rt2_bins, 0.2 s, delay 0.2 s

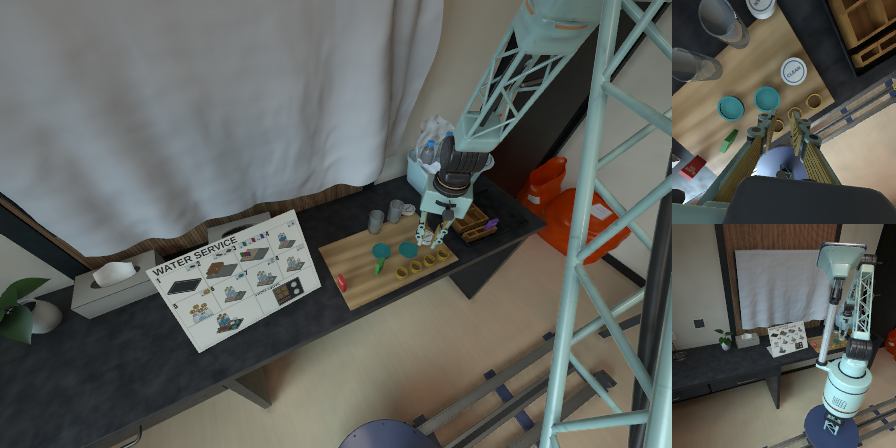R 665 216 116, 2 -1 -100, 16 -99 1, 30. Base. Camera 49 245 820, 58 30 -76, 46 -89 0

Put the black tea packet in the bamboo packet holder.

0 99 152 129 127 129 156 212 128 128 128
